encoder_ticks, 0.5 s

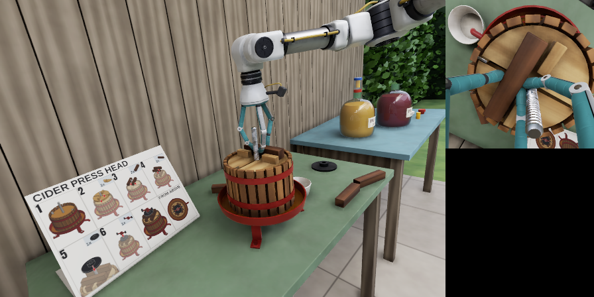R joints 67 54 -75 101 73 -91 -24, 579 -338 247, 0 -6 -100, 36 93 -6, 21, tips 0 -31 199, 8 6 198, -7 6 198. Torso joints 479. Base. Camera 314 338 493, 49 -82 -30, -87 -47 -14
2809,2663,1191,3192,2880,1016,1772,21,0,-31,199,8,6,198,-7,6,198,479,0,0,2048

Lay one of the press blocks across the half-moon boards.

2805,2662,1190,3188,2876,1020,1771,40,0,-44,199,17,11,198,-14,10,197,479,0,0,2048
